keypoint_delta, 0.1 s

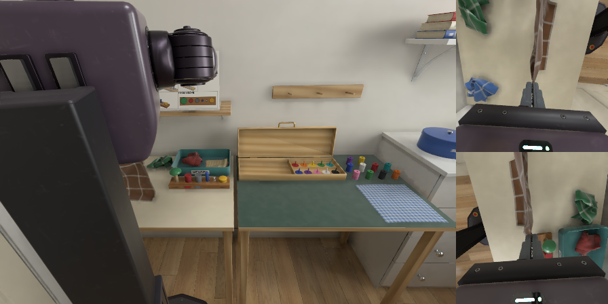R -391 451 824, -8 99 9, 3 -9 100, 2. L -637 453 829, 9 99 8, -2 8 -100, 2. Base. Camera 1482, -1 48 88, 100 2 0

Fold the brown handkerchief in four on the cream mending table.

R502521538498499493497501484 L501520539498499492498502484 B500500500
